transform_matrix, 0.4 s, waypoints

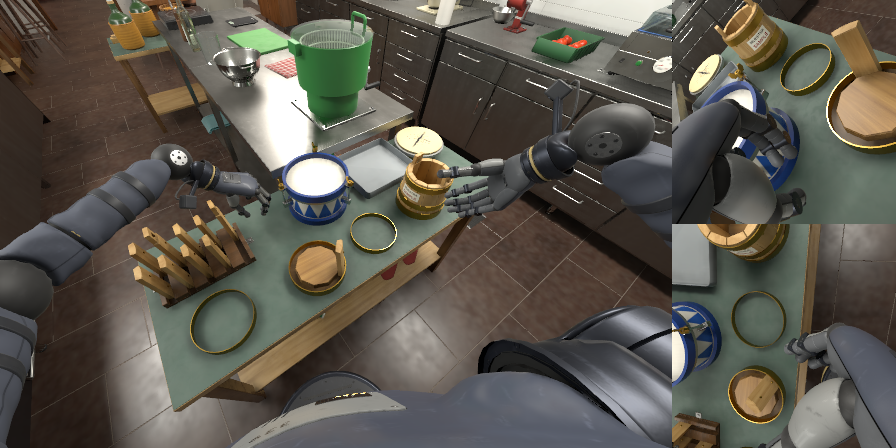R 414 -320 1176, 40 80 -45, 15 -54 -83, 96, tips 15 -12 123, 21 106 124, 4 106 125, -13 107 122, -28 104 102. L 597 92 1005, 1 -7 -100, -8 99 -7, 27, tips 14 -26 124, 23 -68 125, 6 -68 126, -10 -41 65, -22 -39 60. Base. Head -14 53. Camera 122 -18 1528, 58 -15 -80, -24 -97 0
right matrix: 0.905 0.147 0.399 0.414 -0.267 -0.535 0.801 -0.320 0.331 -0.832 -0.445 1.176; gripper: 0.096; thumb: 0.015 -0.012 0.123; index: 0.021 0.106 0.124; middle: 0.004 0.106 0.125; ring: -0.013 0.107 0.122; little: -0.028 0.104 0.102
left matrix: -0.997 -0.075 0.008 0.597 -0.075 0.995 -0.068 0.092 -0.003 -0.068 -0.998 1.005; gripper: 0.027; thumb: 0.014 -0.026 0.124; index: 0.023 -0.068 0.125; middle: 0.006 -0.068 0.126; ring: -0.010 -0.041 0.065; little: -0.022 -0.039 0.060
base: 0.000 0.000 0.000
head: -0.244 0.927

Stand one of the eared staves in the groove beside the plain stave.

left matrix: -0.946 -0.323 0.024 0.669 -0.324 0.944 -0.061 0.205 -0.003 -0.065 -0.998 1.018; gripper: 0.028; thumb: 0.014 -0.025 0.124; middle: 0.006 -0.068 0.125; ring: -0.010 -0.040 0.066; little: -0.022 -0.040 0.059
